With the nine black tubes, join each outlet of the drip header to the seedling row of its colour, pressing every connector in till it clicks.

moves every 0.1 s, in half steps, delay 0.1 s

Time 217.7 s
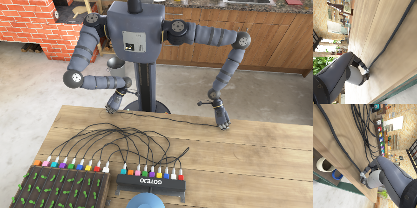C553 R426744423442581504491498400001t515535624i516559626m507544570r490540562l479539556e397663413 L605744395557581489515503599002t514465623i516440624m507456564r490459557l478458552e609639461

Rm500500497r500500497l500500498
hold
Rm500500497r500501497l500501498 Lt501494498i501506498r500498499
Re495506503 L500500502
R501498502m500500497r500501498l500501498e488510506 L500498502
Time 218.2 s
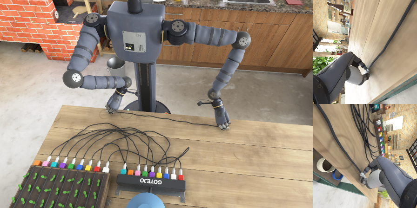C553 R426744423443582503491498400001t515535624i516559626m507544566r490541558l479540553e397662413 L605744395557581489515503599002t514465623i516440625m507455563r490457556l478458551e609639461

R501492502e486508507 L498492501
R504486499t501507498i501491497m500501498r499501499l500501499e488504506 L494484499t501497500i501504499r500500501
R507478489t501505499i501494498m500501500l500501500 L490474491t501499500i500502500m499500502r500501502l501500502
R509470479502500500500i501495498m500500502r500501501l500500502 L485464486502502500500m499500503r500501503l501501502
R508466475509492496500m500500503r500500503 L482456479504514501500t501497499m500501503r500501503l501501503
